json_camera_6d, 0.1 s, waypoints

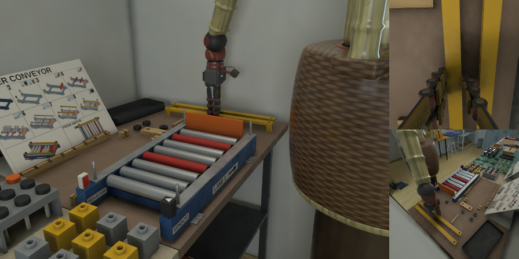R 82 -65 1384, 2 93 37, 47 -33 82, 23. Base. Camera 487, -2 -93 -36
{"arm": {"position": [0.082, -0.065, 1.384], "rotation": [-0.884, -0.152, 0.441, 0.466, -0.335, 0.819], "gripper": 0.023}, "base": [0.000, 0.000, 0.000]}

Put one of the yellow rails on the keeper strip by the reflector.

{"arm": {"position": [0.073, -0.111, 1.352], "rotation": [-0.884, -0.154, 0.441, 0.466, -0.335, 0.819], "gripper": 0.000}, "base": [0.000, 0.000, 0.000]}
